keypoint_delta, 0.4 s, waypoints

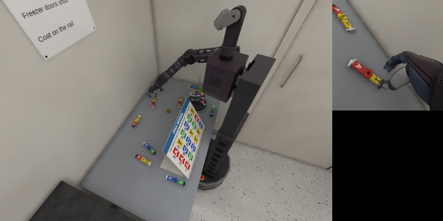R -157 929 968, 0 100 0, -100 0 7, 31, tips 13 18 105, 20 61 105, 6 61 105, -9 34 56, -18 33 49. Base. Camera 1752, -3 76 65, 100 5 0

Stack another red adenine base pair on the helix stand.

R499550501496500501505501501t500499500i500500500m500500500r500500499l500500500
